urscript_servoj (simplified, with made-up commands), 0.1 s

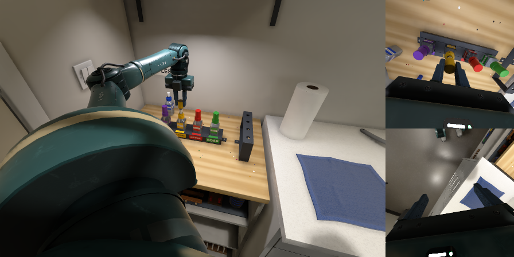R joints 123 33 -95 101 -60 97 -111, 401 -111 1240, 0 0 -100, 0 100 0, 110. L joints 47 85 -40 63 -97 95 23, 357 674 1051, 0 0 -100, 72 -69 0, 24. Torso joints 477. Base. Head 60 38. Camera 73 75 1418, 40 68 -61, 87 -50 0
right: servoj([2.1474, 0.5766, -1.6583, 1.7636, -1.0523, 1.7008, -1.9390])
right: rq_move(0)
left: servoj([0.8214, 1.4779, -0.6935, 1.1020, -1.6869, 1.6593, 0.3937])
left: rq_move(199)
set_torso([0.477])
set_base([0.000, 0.000, 0.0000])
set_head([1.0465, 0.6584])

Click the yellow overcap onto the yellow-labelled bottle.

left: servoj([0.7899, 1.4911, -0.7076, 1.1209, -1.6588, 1.6239, 0.4057])
left: rq_move(209)
set_base([0.000, 0.000, 0.0002])
